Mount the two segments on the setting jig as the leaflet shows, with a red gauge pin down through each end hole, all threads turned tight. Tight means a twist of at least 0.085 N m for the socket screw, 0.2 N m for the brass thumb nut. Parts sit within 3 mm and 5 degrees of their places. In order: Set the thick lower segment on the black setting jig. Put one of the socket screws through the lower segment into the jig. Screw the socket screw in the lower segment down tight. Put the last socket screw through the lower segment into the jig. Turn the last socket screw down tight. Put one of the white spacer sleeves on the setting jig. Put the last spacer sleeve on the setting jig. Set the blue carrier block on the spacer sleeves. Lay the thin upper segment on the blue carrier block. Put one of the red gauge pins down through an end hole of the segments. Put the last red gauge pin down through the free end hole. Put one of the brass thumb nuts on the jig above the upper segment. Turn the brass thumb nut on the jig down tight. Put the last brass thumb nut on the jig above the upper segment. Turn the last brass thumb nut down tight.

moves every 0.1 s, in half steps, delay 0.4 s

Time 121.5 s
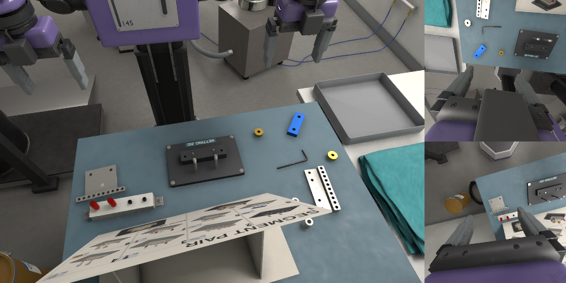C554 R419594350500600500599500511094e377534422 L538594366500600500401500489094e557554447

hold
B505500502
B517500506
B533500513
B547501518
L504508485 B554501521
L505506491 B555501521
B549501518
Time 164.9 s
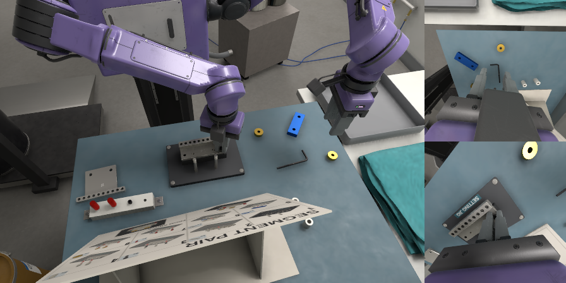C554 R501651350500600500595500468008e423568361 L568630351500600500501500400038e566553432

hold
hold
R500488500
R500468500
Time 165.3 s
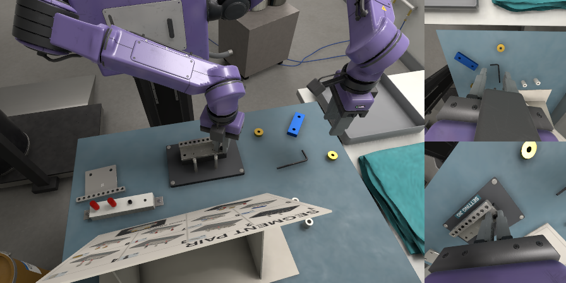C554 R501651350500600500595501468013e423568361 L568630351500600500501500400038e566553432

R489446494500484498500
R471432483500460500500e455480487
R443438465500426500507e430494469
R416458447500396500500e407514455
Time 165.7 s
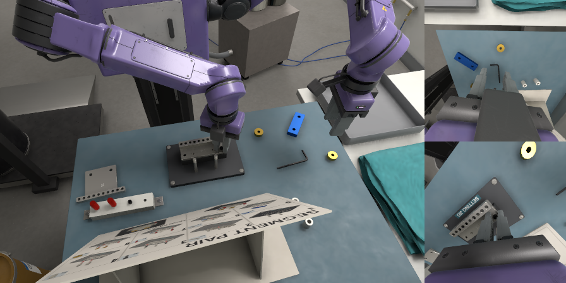C554 R501649350500600500595500468013e423567362 L568630350500600500501500400038e566553432

R398482434500376500500e390532448
R388494427500368500500e384544451
R386500426498366500500e386552458
R386502426498366500500e387558468
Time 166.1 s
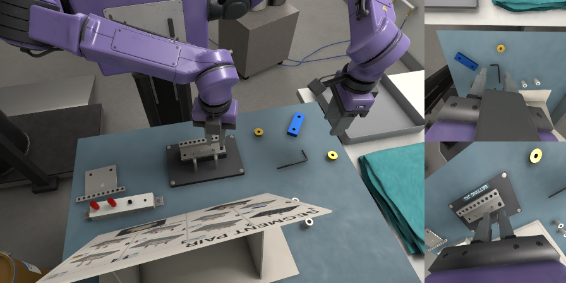C554 R494639345500600500600500504020e412565358 L568630351500600500501500400038e566553432

R384502428498364502500e393562477
R384502428498364502500e398562487
R386506428498366502500e406566494
R389514429498368502500e415564500
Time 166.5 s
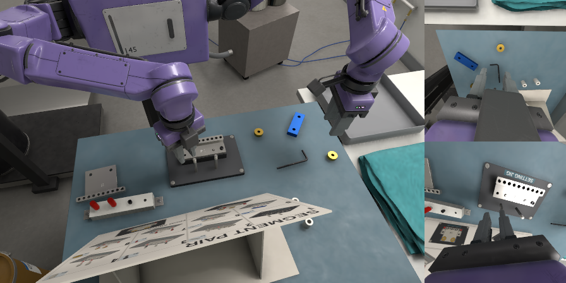C554 R472638331501600500560500580020e392573350 L568630351500600500501500400038e566553432

R405530439500380502500e430564504
R427550453500402502500e448564505
R455556471500432502500
R479552485
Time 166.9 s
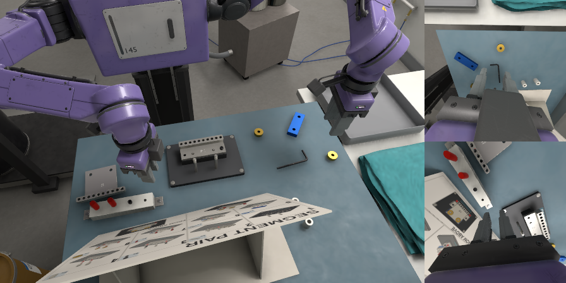C554 R453639319501600499484501599020e375584349 L568630351500600500501500400038e566553432

R493534495
R500518500
R500506502498500500500
hold
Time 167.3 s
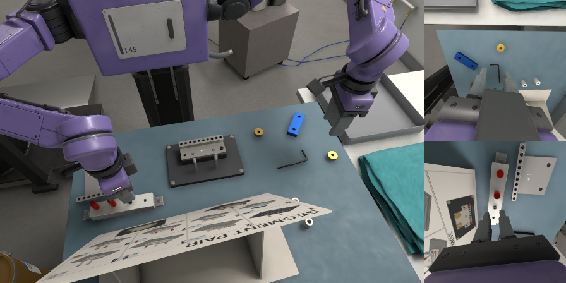C554 R445647314500600500449500586020e368594349 L568630350500600500501500400038e566553432

hold
hold
hold
hold
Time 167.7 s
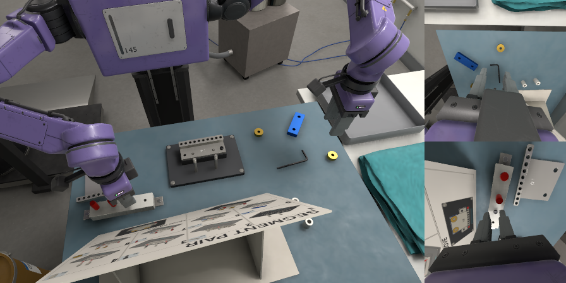C554 R445650314500600500448500585020e368595349 L568630351500600500501500400038e566553432

R500506500
R498514498
R498520498
R498522498
R500522500
R500520500
R500514500
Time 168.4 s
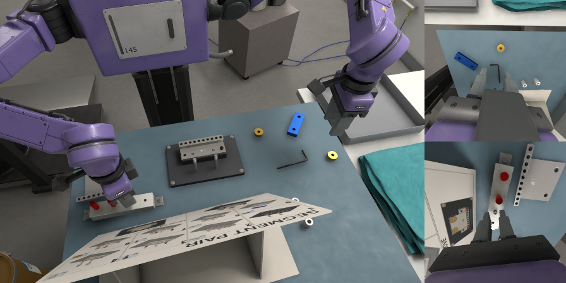C554 R445651314500600499448500585020e368595349 L568630351500600500501500400038e566553432

R500508500
hold
hold
R500500500500500500480
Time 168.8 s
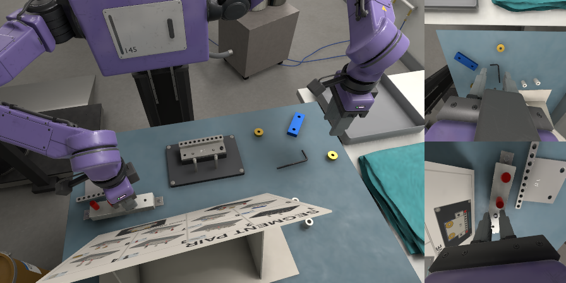C554 R445655314500600500448500585020e368597349 L568630351500600500501500400038e566553432

hold
hold
hold
hold
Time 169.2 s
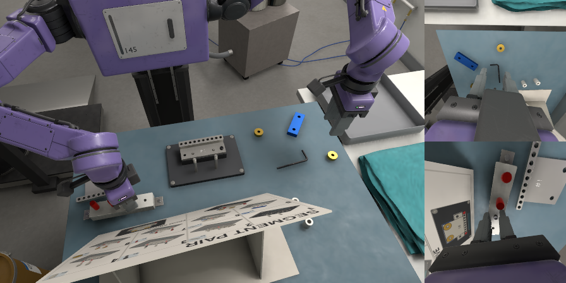C554 R445655314500600499448500585019e368597349 L568630351500600500501500400038e566553432

hold
R500480502
R501458504500492500500e500490500
R510432511500460500500
R520420521500422500500
R539426540500392500500e523488494
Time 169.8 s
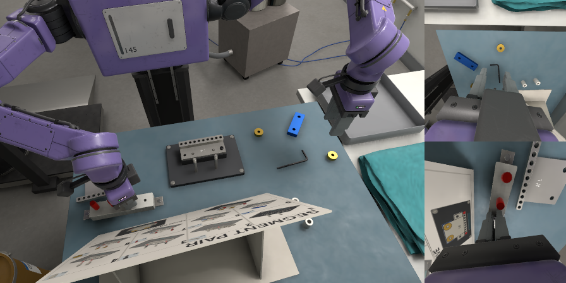C554 R445654314500600500448500585008e368597349 L568630350500600500501500400038e566553432

R556442555500378500500e539500489
R568466568500374500500e551516487
R575482573500372500500e553518489
R576496577500372500500e559528488
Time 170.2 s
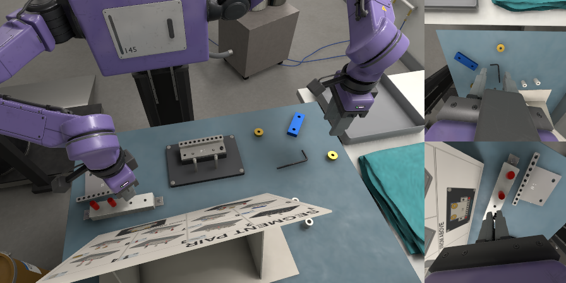C554 R449641318500600499415501553008e370593349 L568630351500600500501500400038e566553432

R576498577500372500500e563530491
R576502577500372500500e570538494 Le500494498
R573508575500376500500e571542498
R564520564500394500500e567548503
